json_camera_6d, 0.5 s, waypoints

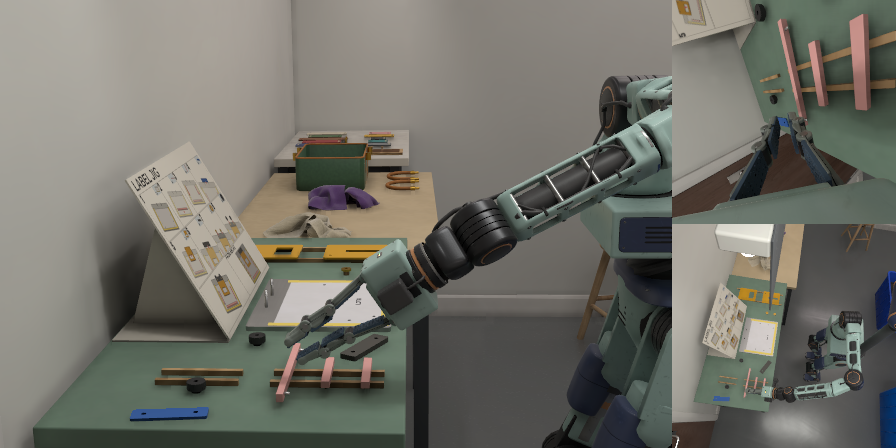R -41 160 1231, -82 53 21, 57 81 16, 17. Base. Camera 514, -2 -97 -23
{"arm": {"position": [-0.041, 0.160, 1.231], "rotation": [0.087, -0.246, 0.965, 0.565, 0.810, 0.155], "gripper": 0.017}, "base": [0.000, 0.000, 0.000]}

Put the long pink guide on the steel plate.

{"arm": {"position": [-0.048, 0.155, 1.278], "rotation": [0.147, -0.514, 0.845, 0.885, 0.450, 0.119], "gripper": 0.017}, "base": [0.000, 0.000, 0.000]}
